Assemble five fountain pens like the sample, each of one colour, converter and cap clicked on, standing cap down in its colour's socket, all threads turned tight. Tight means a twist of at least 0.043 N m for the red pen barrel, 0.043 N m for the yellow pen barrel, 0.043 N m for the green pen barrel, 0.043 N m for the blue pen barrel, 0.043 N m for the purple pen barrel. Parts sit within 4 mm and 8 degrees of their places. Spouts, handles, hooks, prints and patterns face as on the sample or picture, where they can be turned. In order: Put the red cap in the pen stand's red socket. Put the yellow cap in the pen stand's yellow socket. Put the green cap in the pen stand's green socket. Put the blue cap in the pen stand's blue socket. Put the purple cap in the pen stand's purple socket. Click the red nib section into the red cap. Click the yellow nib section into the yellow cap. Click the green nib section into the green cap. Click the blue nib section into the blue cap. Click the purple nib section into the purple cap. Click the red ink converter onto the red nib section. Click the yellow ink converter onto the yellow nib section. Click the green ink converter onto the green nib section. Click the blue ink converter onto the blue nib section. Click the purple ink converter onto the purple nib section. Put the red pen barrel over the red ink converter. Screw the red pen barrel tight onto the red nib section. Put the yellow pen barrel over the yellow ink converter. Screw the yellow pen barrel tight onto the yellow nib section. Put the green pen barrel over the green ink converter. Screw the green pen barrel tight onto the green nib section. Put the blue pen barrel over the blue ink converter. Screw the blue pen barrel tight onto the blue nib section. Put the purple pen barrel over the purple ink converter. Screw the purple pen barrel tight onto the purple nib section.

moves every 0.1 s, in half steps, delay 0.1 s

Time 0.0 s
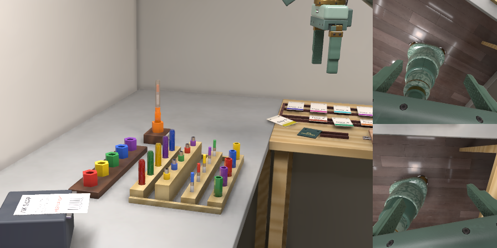C516 R575544518499600500498500600110e638520536 L578527426499600500498500600110e580480355

hold
B501500500
B503499501
L500500500 B505497502
B508495503
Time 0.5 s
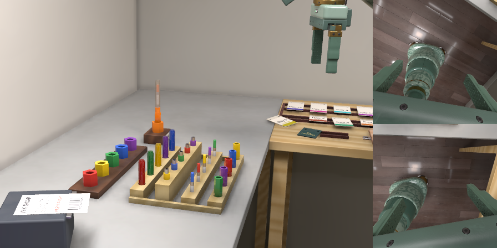C516 R574544518499600500498500600110e638520536 L578527426499600500498500600110e580480355

R500500500 B511494504
B514492506
B517491507
B519490507
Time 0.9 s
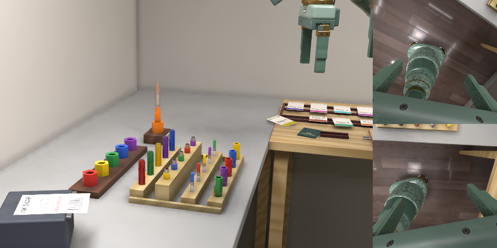C516 R566544520499600500496500600110e629520539 L571527428499600500496500600110e574480357

B521489508
B523488509
B525487510
B526486510
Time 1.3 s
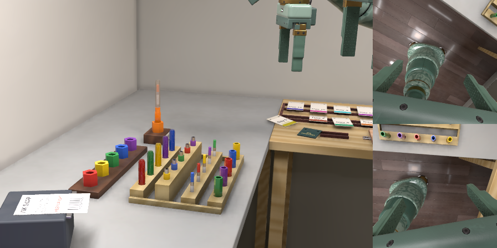C516 R555544522499600500494500600110e620520542 L563527430499600500494500600110e569480359

B528485511
B529484511
B530484511
B531484512
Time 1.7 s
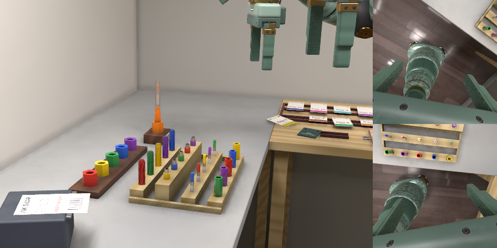C516 R537544525500600500490500600110e599520548 L548527434499600500491500600110e556480363

B531484512
B531483512
B531483512
B531484512
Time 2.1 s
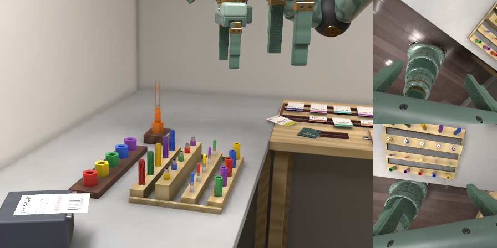C516 R522544526500600500487500599110e586520551 L536527436499600500487500599110e547480365

B531484512
B530484511
B528485511
B527486510
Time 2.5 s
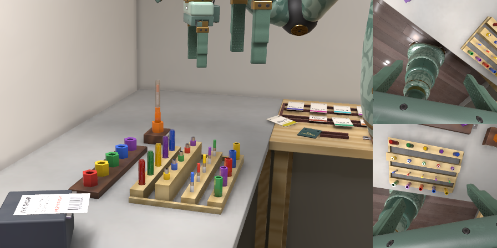C516 R503544528500600500483500599110e564520556 L521527438500600500484500599110e533480368

B525487510
B523488509
B522489509
B520489508
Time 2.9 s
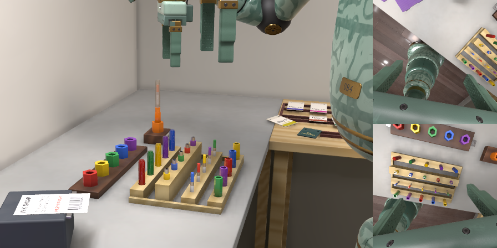C516 R490544529500600500481500598110e549520558 L510527439500600500481500598110e524480370

B517490506
B514492505
R503498501 B512494504
B509495504
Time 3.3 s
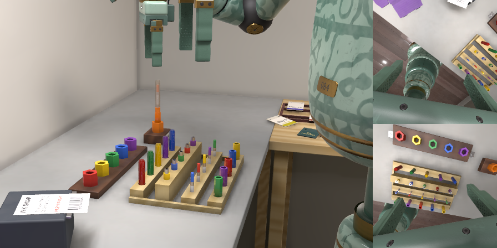C516 R482544529500600500479500598110e541520560 L503527440500600500479500598110e519480371

B506497503
B503498502
hold
hold
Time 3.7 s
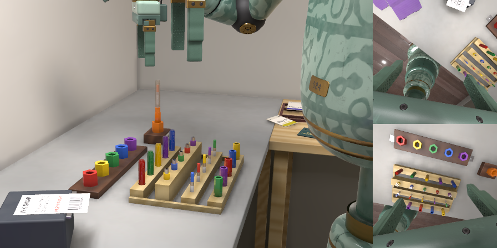C516 R479544529500600500478500598110e538520560 L501527440500600500479500598110e517480371

hold
hold
hold
R502504496500498500500
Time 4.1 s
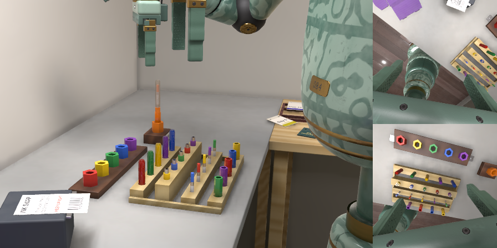C516 R479544529500600500478500598110e538520560 L501527440500600500479500598110e517480371

R509518488498490501500
R518538475498482501500
R530558464498474504500e538556459
R543572454496466505500e557570443
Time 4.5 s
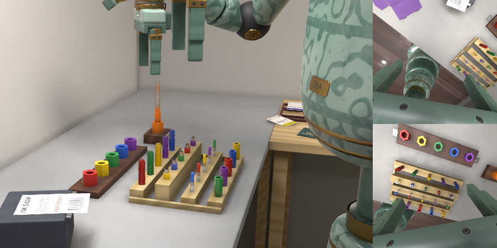C516 R482550526499600499469501595110e541523558 L501527440500600500479500598110e517480371

R556578449496464505500e576574432
R568578451496464505500e593570422
R580574455498466504500e609560413
R590566463501470502500e616546409
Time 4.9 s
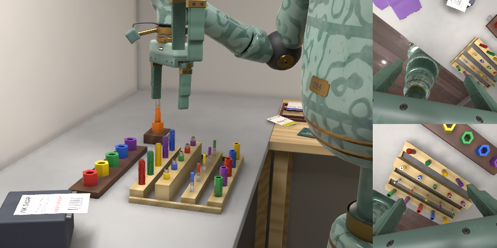C516 R497569515496600494443502582110e563542539 L501527440500600500479500598110e517480371

R596556474503474501500e619528410
R594544486503480498500e613512415
R588532495507484496500e597498424
R574524500509488495500e579490437
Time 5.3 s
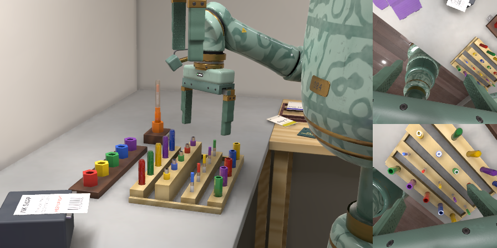C516 R514578511497600496431501573110e582546524 L501527440500600500479500598110e517480371

R558514503506492494500e556490453
R536508502504496495500e532492472
R517502502
R504500500
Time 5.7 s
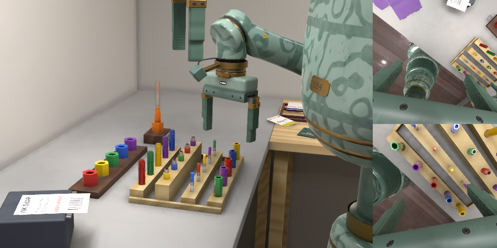C516 R525581512500600500428500569110e595544514 L501527440499600500479500598110e517480371

hold
hold
R500512500500500500460
R499526498500500500460
R498544497500500500460e507500461
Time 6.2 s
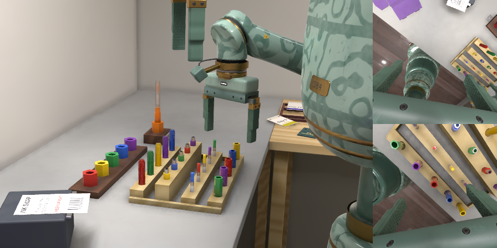C516 R525583512500600500428500569077e596543510 L501527440499600500479500598110e517480371

R500560496500502500460e508498474
R501562497e509498492
R500554500e508498502
R501540502e506498506
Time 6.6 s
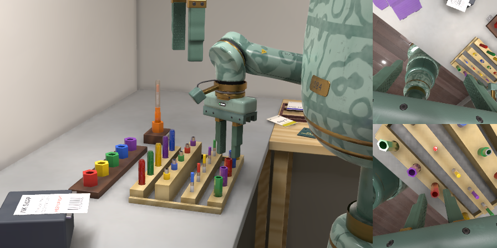C516 R525593511500600500428500570030e597543507 L501527440499600500479500598110e517480371

R500524500e504498507
R500510500e503500505
R500502500e504500502
Re503500501
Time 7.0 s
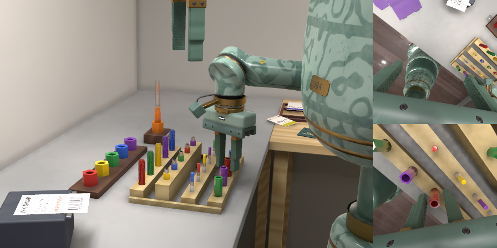C516 R525600511500600500428500570030e597543509 L501527440499600500479500598110e517480371

hold
R500498500500500500480
hold
R500500500
